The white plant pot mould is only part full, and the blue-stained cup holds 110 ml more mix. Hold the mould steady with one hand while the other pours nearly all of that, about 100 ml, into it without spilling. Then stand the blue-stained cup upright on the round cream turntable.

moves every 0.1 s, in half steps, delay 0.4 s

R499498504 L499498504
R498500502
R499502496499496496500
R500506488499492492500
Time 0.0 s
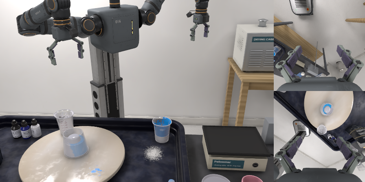C525 R428585507500600500423500437106e374556560 L589598631500600500577500563106e558518703

R504512475498486486500 L500500502
R508520460497482480500
R512532449496476474500e516564473
R516542440495470470500e525580469
R524554435495464468500e533598464
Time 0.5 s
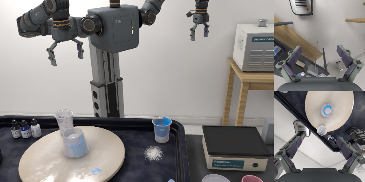C525 R429586505504600500425503434106e374560559 L589598631500600500577500563106e558518703

R535566431492460467500
R550580433492456465500
R566594436490454465500
R586606445490450465500
R607614458488448465500
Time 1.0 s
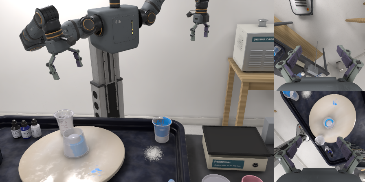C525 R434597489529596501448517416106e379577552 L589598631500600500577500563106e558518703

R626618475488444467500
R643616492489442469500
R658612512489440471500
R667602531489440473500
R668590547488442476500
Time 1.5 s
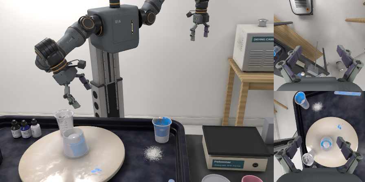C525 R455622479551585512490520402106e399599545 L589598631500600500577500563106e558518703

R662576560488444476500
R649562568488448478500
R633548569491452481500
R612534564491458485500
R588524556492466489500
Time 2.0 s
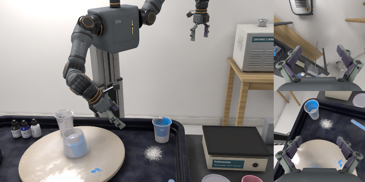C525 R490643486557576532537511408106e428611544 L589598631500600500577500563106e558518703

R560516543494478491500
R533508527495488495500
R512502512
R501498506
hold
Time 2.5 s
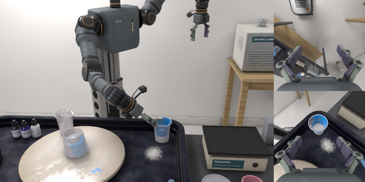C525 R511650498554572543561501421106e446612547 L589598631500600500577500563106e558518704

hold
hold
hold
hold
R496496503
R495496505
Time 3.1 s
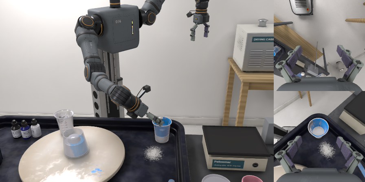C525 R513650499554572543562500422106e447613548 L589598631500600500577500563106e558518704

hold
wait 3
L502500502500500498500
L508504499499498494500
L519510495498496488500
L531514491497494482500
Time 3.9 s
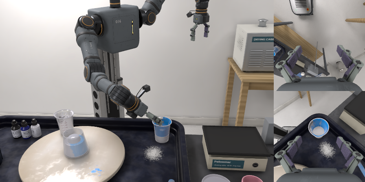C525 R513650499554572543562500422106e446613548 L589598631500600500577500563106e558518704

L542520485494494475500
L551522477491494471500
L556524470488496465500
L560524461484500464500
L559524454481506461500
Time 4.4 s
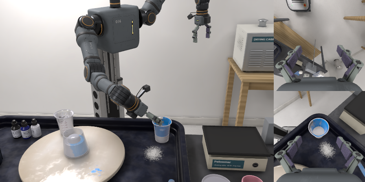C525 R513650499554572543562500422106e446613548 L595601629511599498575493566106e559518702

L554524444477512461500
L544524438478518463500
L533524432476528465500
L518526428479538469500
L502528427481548473500
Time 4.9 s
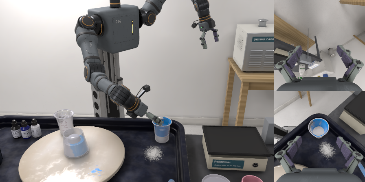C525 R513650499554572543562500422106e446613548 L607607620535593488573482566106e561517696

L488532431489556473500
L478536439498564474500
L473540450505570471500
L471542460513576467500
L475542470520582460500
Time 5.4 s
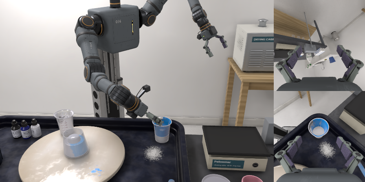C525 R513650499554572543562500422106e446613548 L612613605547580464584472547106e564518687

R498496502 L482538477526586451500
L488534480529588442500
L495528481532588434500
L499520480530590426500
L500514476527590420500
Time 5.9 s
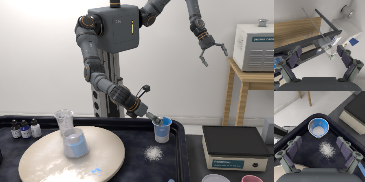C525 R513650499554572543562500422106e446613548 L607623595541573446581444485106e569522681

L498508474525588419500
L491502471521586417500
L485496468517584418500
L478492465511580419500
L474488464505576422500
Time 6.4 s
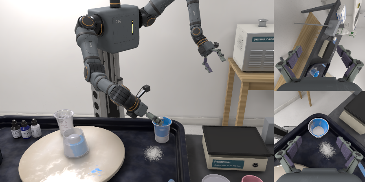C525 R513650499554572543562500422106e446613548 L606628589540565435520425437106e573526676

L468484465502572427500
L462480466497568432500
L456480469493564436500
L453478471488560441500
L451478476487556447500
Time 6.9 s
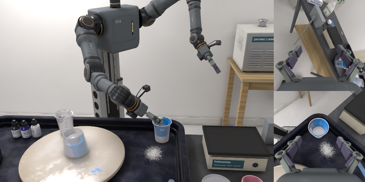C525 R513650499554572543562500422106e446613548 L601626580529548417434448446106e576531672

L452478482486550454500
L453482486487546460500
L454486491486540466500
L459488495487534474500
L467490499490526479500
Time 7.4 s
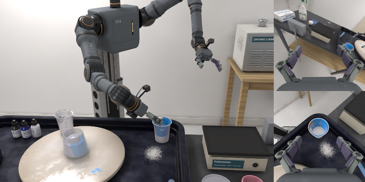C525 R513650499554572543562500422106e446613548 L593623575510535407404478482106e577533670

L476492500493520485500
L482494501496512490500
L490496502497506496500
hold
hold
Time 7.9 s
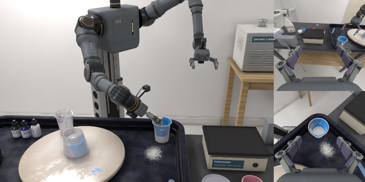C525 R513650499554572543562500422106e446613548 L585621573493527404400498507106e578535668

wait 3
L497496505
hold
L497496505
hold
hold
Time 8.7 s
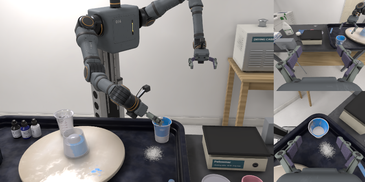C525 R513650499554572543562500422106e446613548 L583620573491526404400500510106e578535668

hold
L505496505
L514494510499496496500
L529492517501490494500
L543490525503484491500
L554488534505480491500
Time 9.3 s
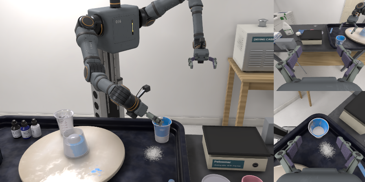C525 R513650499554572543562500422106e446613548 L583620573491526404400500510106e578535668

L560488541505478491500
L558490545507478493500
L551494548507480495500
L540496548508482499500
L524500545508486501500
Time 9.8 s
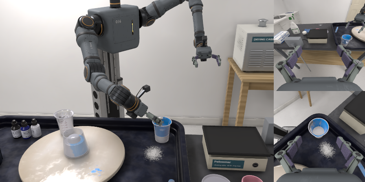C525 R513650499554572543562500422106e446613548 L593618578503528404400506498106e580538682

L506498536507492505500
L486498527503500506500
L470496515501506508500
L454492506497512509500
L443484497495518507500e473620545
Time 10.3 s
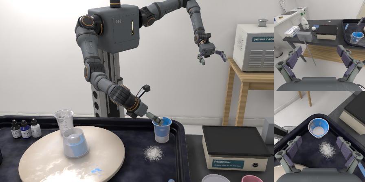C525 R513650499554572543562500422106e446613548 L601618588515534407401507486106e579554707

L434478491493522505500e471628533
L433474489490524504500e472612517
L439474488490522504500
L448474490490518504500
L458478493492514501500
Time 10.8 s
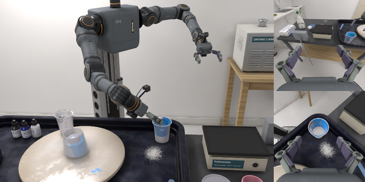C525 R513650499554572543562500422106e446613548 L593617588505532406400502496106e574577719

L471484497494510501500
L484490501
hold
hold
hold
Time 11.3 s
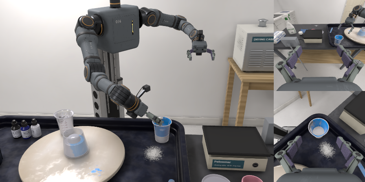C525 R513650499554572543562500422106e446613548 L582612585491526404400500509106e570592719

hold
hold
L497496507
hold
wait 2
R499508504502500498500
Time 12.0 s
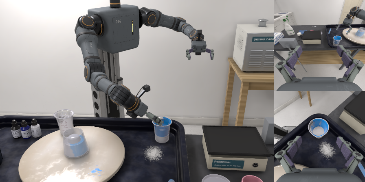C525 R513650499554572543562500422106e446613548 L582612585491526404400500510106e570593719

R500518510503500495500
R507536519505502493500
R518548525505502493500
R530558534
R539560538
